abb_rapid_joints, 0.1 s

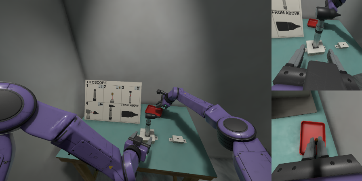R joints 95 24 65 43 117 57 -90, 754 -189 77, 40 41 -82, 91 -24 33, 11. L joints 132 6 49 132 -133 -72 154, 454 -46 128, 81 -37 -45, -42 -91 -1, 69. Torso joints 678. Camera 139 -2 615, 84 -2 -54, -2 -100 0
T_ROB_R: MoveAbsJ [95.0,23.8,65.4,42.8,117.1,57.2,-90.1], vmax, fine, tool0;
T_ROB_R: g_MoveTo 10.7;
T_ROB_L: MoveAbsJ [132.1,5.9,48.8,131.7,-133.2,-71.6,154.4], vmax, fine, tool0;
T_ROB_L: g_MoveTo 69.5;
Set_torso [678.1];

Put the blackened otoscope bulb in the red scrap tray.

T_ROB_R: MoveAbsJ [93.2,23.9,65.7,42.9,117.3,55.6,-90.1], vmax, fine, tool0;
T_ROB_R: g_MoveTo 0.0;
